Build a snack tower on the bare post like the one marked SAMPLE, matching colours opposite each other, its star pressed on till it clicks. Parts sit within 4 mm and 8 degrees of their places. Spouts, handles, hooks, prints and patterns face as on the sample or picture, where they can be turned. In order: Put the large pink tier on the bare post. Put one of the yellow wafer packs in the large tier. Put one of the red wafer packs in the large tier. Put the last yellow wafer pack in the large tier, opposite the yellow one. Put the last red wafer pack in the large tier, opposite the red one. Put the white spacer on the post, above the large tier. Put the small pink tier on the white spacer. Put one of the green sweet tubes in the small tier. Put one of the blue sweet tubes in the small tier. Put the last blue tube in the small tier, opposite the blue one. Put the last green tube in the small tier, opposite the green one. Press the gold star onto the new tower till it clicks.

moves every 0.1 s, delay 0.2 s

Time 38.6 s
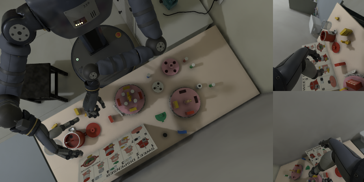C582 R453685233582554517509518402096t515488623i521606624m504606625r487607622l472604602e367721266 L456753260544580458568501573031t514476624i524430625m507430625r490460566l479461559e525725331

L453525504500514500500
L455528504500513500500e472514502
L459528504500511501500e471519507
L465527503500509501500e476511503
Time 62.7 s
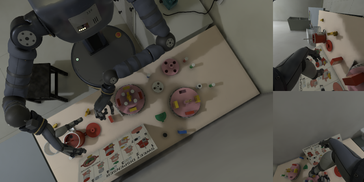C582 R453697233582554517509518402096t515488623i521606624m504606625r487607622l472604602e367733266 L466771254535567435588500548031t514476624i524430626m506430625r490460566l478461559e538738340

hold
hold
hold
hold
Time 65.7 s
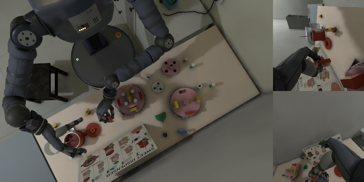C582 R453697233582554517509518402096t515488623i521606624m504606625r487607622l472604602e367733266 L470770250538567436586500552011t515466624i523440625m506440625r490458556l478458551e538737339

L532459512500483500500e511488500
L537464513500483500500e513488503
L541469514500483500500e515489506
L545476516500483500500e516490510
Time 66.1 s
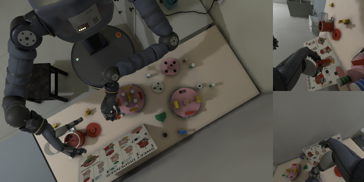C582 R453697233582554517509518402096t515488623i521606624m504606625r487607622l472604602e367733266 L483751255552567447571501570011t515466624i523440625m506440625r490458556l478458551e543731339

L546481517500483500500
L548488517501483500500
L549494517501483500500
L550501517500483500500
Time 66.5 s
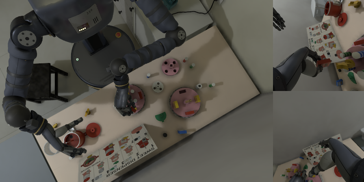C582 R453697233582554517509518402096t515488623i521606624m504606625r487607622l472604602e367733266 L500742262562567459554501584011t515466624i523440625m506440625r490458556l478458551e549729343

L550506517500483499500
L549512517500483499500e514500525
L547517517500483500500
L546522516500483500500
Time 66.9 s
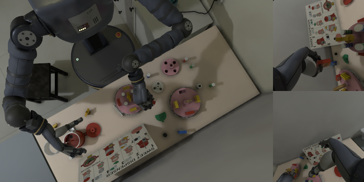C582 R453697233582554517509518402096t515488623i521606624m504606625r487607622l472604602e367733266 L525743271571568479528501596011t515466624i523440625m506440625r490458556l478458551e558728356

L544526515500483500500
L542529514500483500500
L540532513500484500500
L538536512500484500500e501507515
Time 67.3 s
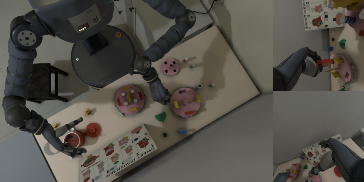C582 R453697233582554517509518402096t515488623i521606624m504606625r487607622l472604602e367733266 L545753279573568497503501600011t515466624i523440625m506440625r490458556l478458551e560732367

L535537512500484500500
L529534510500488500500
L521529507500492500500
L514524505
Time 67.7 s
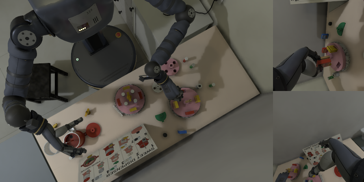C582 R453697233582554517509518402096t515488623i521606624m504606625r487607622l472604602e367733266 L561768285571568515479500598011t515466624i523440625m506440625r490458556l478458551e560735373

L509519504
L505510503
hold
hold
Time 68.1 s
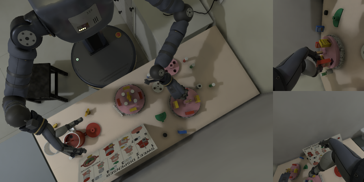C582 R453697233582554517509518402096t515488623i521606624m504606625r487607622l472604602e367733266 L567778287571568519474500597011t515466624i523440625m506440625r490458556l478458551e559737375

hold
hold
L500501499500499499500
L500503499
L500503499t500491498m500506498r500499499
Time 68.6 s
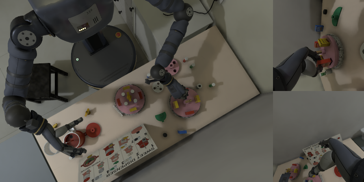C582 R453697233582554517509518402096t515488623i521606624m504606625r487607622l472604602e367733266 L567778287571568519474501597011t515466624i523440625m506440625r490458556l478458551e559738375

L500502500499500500500
L500503500
L500505500
L499507500
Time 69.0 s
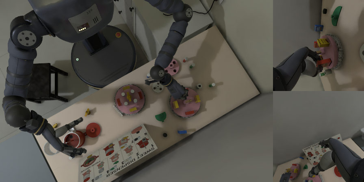C582 R453697233582554517509518402096t515488623i521606624m504606625r487607622l472604602e367733266 L567780287571568518473502596011t515466624i523440625m506440625r490457556l478458550e559738375

L499507500
L499506500500499500500
L500505500500498500500
L500503500
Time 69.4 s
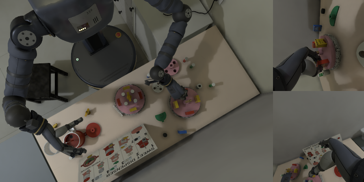C582 R453697233582554517509518402096t515488623i521606624m504606625r487607622l472604602e367733266 L567783287571568519473502596011t515466624i523440625m506440625r490457555l478458550e558739375

L500501500
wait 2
Lt500495499i500502500m500503499
Lt501500500i500501500m500501500
Lt500501500i500499500m500498500
Lt500503500i500497500m500497500
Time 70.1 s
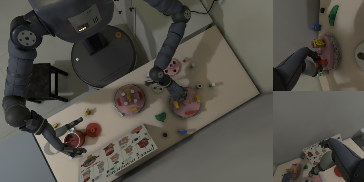C582 R453697233582554517509518402096t515488623i521606624m504606625r487607622l472604602e367733266 L567783287571568520472502596012t514467624i523440626m506440625r490457555l478458550e557740374

Lt500503500i500496500m500496500
Lt500506500i500494500m500494500r500501502l500501501
Lr500502506l501502505
Lr500501504l500501504
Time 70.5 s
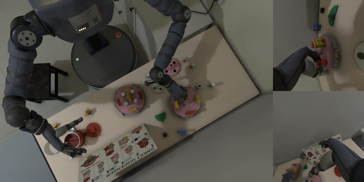C582 R453697233582554517509518402096t515488623i521606624m504606625r487607622l472604602e367733266 L567784287571568520472501596021t514471624i523436625m506435625r490457556l478458551e557740374

Lt501501500r500503504l501502504
Li500499500r500501505l500501504
L496496499l501501504
L489488497r500499503
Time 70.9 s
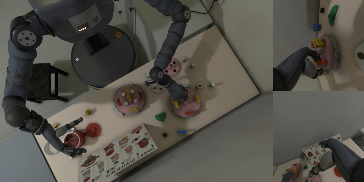C582 R453697233582554517509518402096t515488623i521606624m504606625r487607622l472604602e367733266 L567784287571568520472501596027t515474624i523433625m506432625r490461562l478461556e557740374

L485480498500499501500r500500502l500500502e501496491
L486475502499497503500r500500501l500500501e503494493
L490475506498494506500
L495476509497491509500
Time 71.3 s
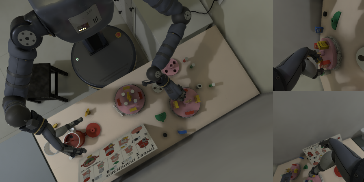C582 R453697233582554517509518402096t515488623i521606624m504606625r487607622l472604602e367733266 L562776286569569521470502595027t515474624i523432625m506432625r490460566l478461560e558739372

L498478510496488511500t500508500i500493500m500492500
L500479511495487512500
L500484508496490510500t500506500i500494500
L500492504
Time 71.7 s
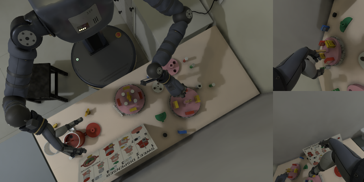C582 R453697233582554517509518402096t515488623i521606624m504606625r487607622l472604602e367733266 L560767291553581526455502589038t515480625i523427626m506426625r490460566l479461560e559737372

hold
hold
hold
Le504493500
Le509484499
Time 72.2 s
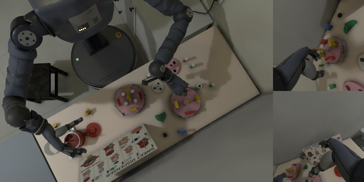C582 R453697233582554517509518402096t515488623i521606624m504606625r487607622l472604602e367733266 L560765292549583526451501587042t515482624i523425626m506424625r490460566l479461560e559737372

Le512479498
Le512478497
Le512476496
Le509479496
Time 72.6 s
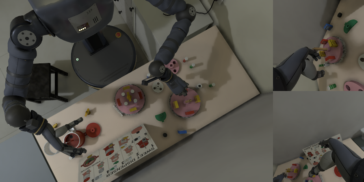C582 R453697233582554517509518402096t515488623i521606624m504606625r487607622l472604602e367733266 L560765292549583527451501587042t515482624i523425626m506424625r490460566l479461560e562732371

hold
hold
hold
L501492505497495505500
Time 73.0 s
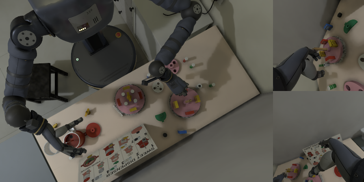C582 R453697233582554517509518402096t515488623i521606624m504606625r487607622l472604602e367733266 L560765292549583527451501587042t515482624i523425626m506424625r490460566l479461560e565724370

L503483511494489510500
L504480514492487511500
L505481514492487510500
L507482514492488510500
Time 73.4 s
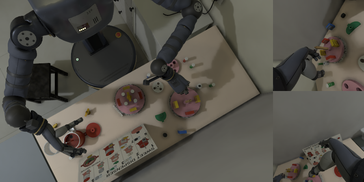C582 R453697233582554517509518402096t515488623i521606624m504606625r487607622l472604602e367733266 L560760295538589526442501582042t515482624i523425626m506424625r490460566l479461560e567723374

L509483515491488510500
L511485516491487510500
L514488516491487509500e506492524
L518494514490488508500
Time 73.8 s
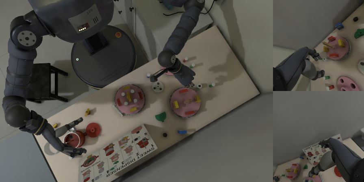C582 R453697233582554517509518402096t515488623i521606624m504606625r487607622l472604602e367733266 L562753301520596519428501569042t515482624i523425626m506424625r490460566l479461560e569721382

L521499511489488508500
L521505508489487508500
L520510505489487507500
L519513503489488506500
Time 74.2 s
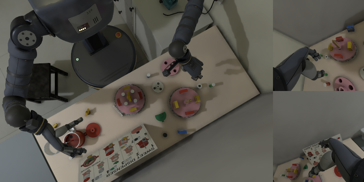C582 R453697233582554517509518402096t515488623i521606624m504606625r487607622l472604602e367733266 L570751306505600506416501554042t515482624i523425626m506424625r490460566l479461560e570719394

L518515501488488505500
L517516499488487505500
L516517498488487505500
L514518498487488504500
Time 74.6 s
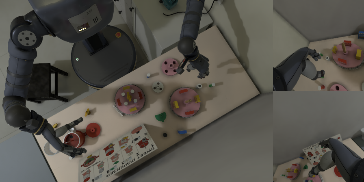C582 R453697233582554517509518402096t515488623i521606624m504606625r487607622l472604602e367733266 L578757306496599489407501537042t515482624i523425626m506424625r490460566l479461560e569720401

L513518498487488503500
L512518497487488502500
L512519496487487502500
L511519496487487502500
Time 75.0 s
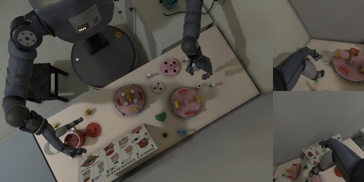C582 R453697233582554517509518402096t515488623i521606624m504606625r487607622l472604602e367733266 L584765304494595469402500519042t515482624i523425626m506424625r490460566l479461560e567724406

L510519495487488501500e494511502
L509519495487488500500
L508519495488489499500
L507520495492492499500
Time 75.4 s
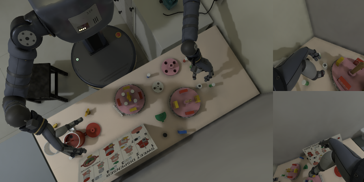C582 R453697233582554517509518402096t515488623i521606624m504606625r487607622l472604602e367733266 L589773302500587450400500500042t515482624i523425626m506424625r490460566l479461560e564729407

L506518494495495500500
L504511496
hold
hold
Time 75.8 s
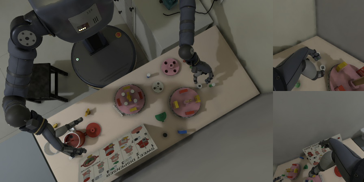C582 R453697233582554517509518402096t515488623i521606624m504606625r487607622l472604602e367733266 L592780299506581442400500490042t515482624i523425626m506424625r490460566l479461560e562734405

hold
L500500500
hold
L500505499t500497500i500501500
L500513497t500492499i500504500m500503500r500500499l500500499
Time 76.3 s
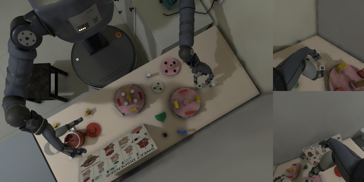C582 R453697233582554517509518402096t515488623i521606624m504606625r487607622l472604602e367733266 L592781299506581441401500490042t515482624i523425626m506424625r490460566l479461560e561735405

L500519495t500497500i500501500m500501500r499500500l501500500
L500521494500501500500t500501500i500501500m500502500r500500501
L500519495t500494500i500508500m500507500r500500501
L499514497t500489500i500512500m500511500e498504495
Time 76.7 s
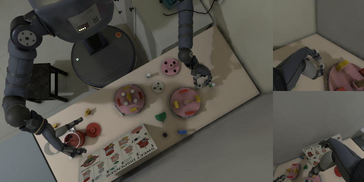C582 R453697233582554517509518402096t515488623i521606624m504606625r487607622l472604602e367733266 L592788297506581441400500490037t515478624i523427626m506426625r490460566l479461559e559739402

L500508498t500489500i500513500m500511500
L500503499t500490500i500506500m500511500
Lt500496498i499503498m500500499r500500499
Lt501488495i499506497m500501497r500500497l500500498
